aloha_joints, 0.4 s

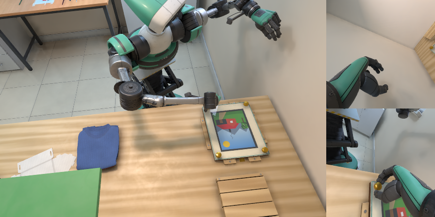R joints 113 23 -103 84 -46 67 105, 485 32 43, 0 -1 -100, -56 83 0, 25, tips 16 26 125, 24 65 125, 6 66 125, -10 43 56, -22 42 51. L joints 150 106 -98 135 66 -51 7, 505 366 330, 72 24 -65, -68 42 -60, 43, tips 15 -18 125, 24 -76 125, 6 -76 125, -10 -41 66, -21 -39 60. Torso joints 135. Base. Camera 877 -461 922, -49 28 -82, 58 82 -6
[2.612, 1.842, -1.711, 2.350, 1.153, -0.892, 0.115, 0.45, 0.015, -0.018, 0.125, 0.024, -0.076, 0.125, 0.006, -0.076, 0.125, -0.010, -0.041, 0.066, -0.021, -0.039, 0.060, 1.978, 0.404, -1.802, 1.469, -0.806, 1.176, 1.841, 0.26, 0.016, 0.026, 0.125, 0.024, 0.065, 0.125, 0.006, 0.066, 0.125, -0.010, 0.043, 0.056, -0.022, 0.042, 0.051, 0.135, 0.000, 0.000, 0.000]

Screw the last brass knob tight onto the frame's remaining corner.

[2.612, 1.842, -1.712, 2.350, 1.154, -0.891, 0.115, 0.45, 0.015, -0.017, 0.125, 0.024, -0.076, 0.125, 0.006, -0.076, 0.125, -0.010, -0.041, 0.066, -0.021, -0.039, 0.060, 1.915, 0.053, -1.754, 1.037, -0.869, 1.795, 1.044, 0.28, 0.016, 0.025, 0.125, 0.023, 0.065, 0.124, 0.006, 0.068, 0.125, -0.011, 0.043, 0.056, -0.022, 0.041, 0.052, 0.135, 0.000, 0.000, 0.000]
